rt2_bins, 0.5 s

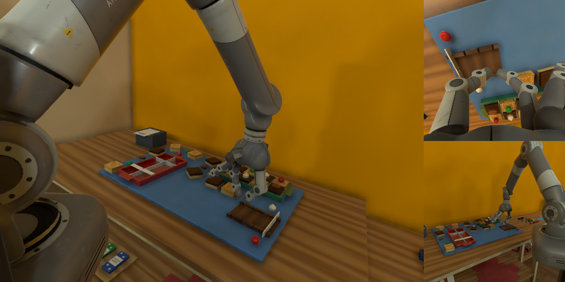R 390 -406 78, 3 2 -100, 82 57 4, 9, tips 0 -17 176, 30 123 159, 0 15 178, -30 124 157. Base. Camera -200 -232 437, 94 -10 -32, -8 -99 9

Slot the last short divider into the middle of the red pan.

0 88 68 119 128 129 176 240 128 128 128 128 128 128 128 128 128 128 128 128 128 128 128
